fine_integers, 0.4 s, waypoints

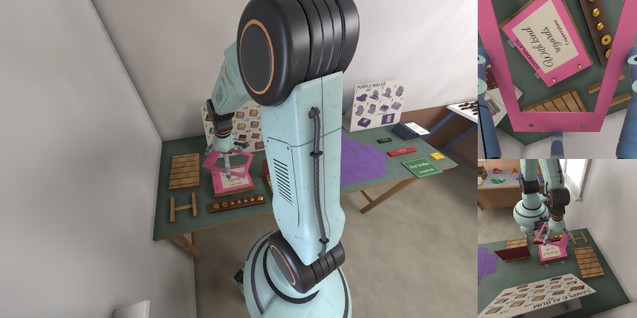R 395 -109 195, -1 1 -100, 2 100 1, 142, tips 0 -89 143, 77 45 142, -76 43 143. Base. Head -43 50. Camera 27 157 731, 47 -45 -76, -69 -73 0
39465,-10877,19547,-278,-31308,-199,14210,0,-8865,14272,7746,4458,14241,-7557,4321,14311,0,0,0,-7571,8652

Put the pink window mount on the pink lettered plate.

37713,-14488,9085,6669,-30582,4,14210,0,-8464,14450,7245,3995,14535,-7333,4162,14424,-49,5,0,-7549,8648
